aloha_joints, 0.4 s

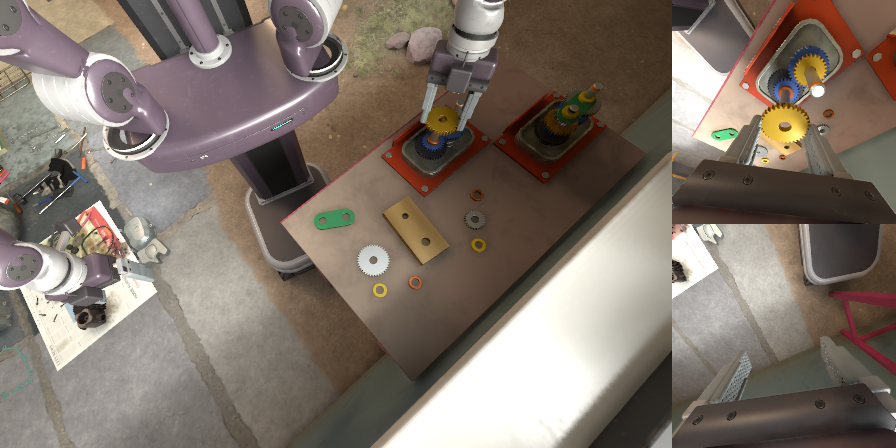R joints 38 11 39 114 0 16 -38, 283 -362 861, 0 0 -100, 0 100 0, 94. L joints 47 -10 40 113 24 40 -109, 291 349 970, 19 -18 -97, 69 73 1, 58. Torso joints 681. Base. Camera 567 42 1453, -34 7 -94, 42 91 -8
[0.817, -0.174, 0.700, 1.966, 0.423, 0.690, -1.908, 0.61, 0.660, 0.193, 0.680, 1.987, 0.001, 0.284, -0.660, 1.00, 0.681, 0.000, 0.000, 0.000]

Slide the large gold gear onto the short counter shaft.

[0.846, -0.173, 0.711, 1.969, 0.419, 0.686, -1.951, 0.51, 0.660, 0.193, 0.680, 1.987, 0.001, 0.283, -0.661, 1.00, 0.681, 0.000, 0.000, 0.000]
